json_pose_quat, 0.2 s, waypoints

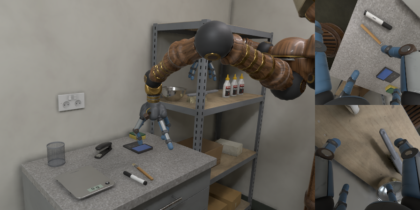R 815 -210 1251, 0 0 -100, 0 100 0, 195, tips 0 -110 179, 109 0 179, 0 109 179, -109 0 179. L 540 524 1024, 3 -7 -100, 23 97 -6, 99, tips 0 66 179, 146 0 158, 0 -52 179, -144 0 159. Camera -247 1281 1417, 70 -69 -21, -70 -72 3
{"right": {"position": [0.815, -0.210, 1.251], "rotation": [0.001, 0.000, -1.000, 0.001], "gripper": 0.195, "thumb": [0.000, -0.110, 0.179], "index": [0.109, 0.000, 0.179], "middle": [0.000, 0.109, 0.179], "ring": [-0.109, 0.000, 0.179]}, "left": {"position": [0.540, 0.524, 1.024], "rotation": [0.019, 0.117, 0.992, -0.032], "gripper": 0.099, "thumb": [0.000, 0.066, 0.179], "index": [0.146, 0.000, 0.158], "middle": [0.000, -0.052, 0.179], "ring": [-0.144, 0.000, 0.159]}}

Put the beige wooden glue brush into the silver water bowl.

{"right": {"rotation": [0.000, 0.000, -1.000, 0.000]}, "left": {"position": [0.514, 0.563, 1.002], "rotation": [0.008, 0.104, 0.994, -0.013], "gripper": 0.077, "thumb": [0.000, 0.054, 0.179], "middle": [0.000, -0.039, 0.170], "ring": [-0.146, 0.000, 0.158]}}
